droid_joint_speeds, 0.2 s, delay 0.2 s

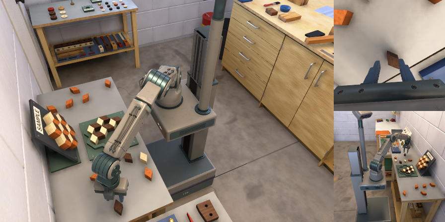R joints -58 52 -23 60 19 71 -23, 508 481 71, 0 -1 -100, -87 50 0, 42. Torso joints 481. Base. Camera 532 963 993, -31 -64 -71, -91 42 2

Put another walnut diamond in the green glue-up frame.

[0.00, 0.02, 0.00, -0.02, 0.00, 0.00, 0.00, 0.62, 0.000, 0.000, 0.000, 0.00]
